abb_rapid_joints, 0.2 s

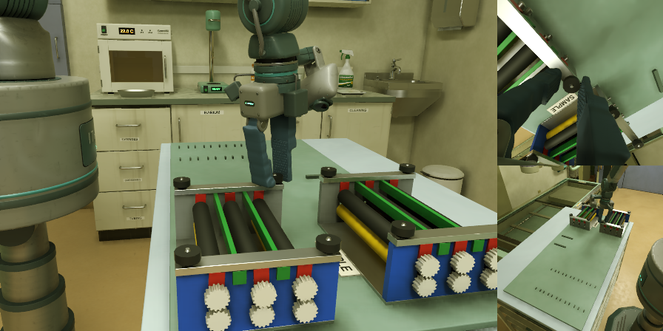R joints 40 48 99 12 31 8, 492 -347 111, 10 6 -99, 84 54 11, 30. Torso joints 283. Base. Camera 296 -905 296, 24 93 -28, 97 -25 1
MoveAbsJ [39.5,47.8,99.3,11.7,31.0,7.9], vmax, fine, tool0;
g_MoveTo 29.8;
Set_torso [283.1];
Set_base [0.0,0.0,0.0];

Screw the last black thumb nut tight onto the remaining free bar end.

MoveAbsJ [39.5,47.6,99.5,11.5,30.7,11.3], vmax, fine, tool0;
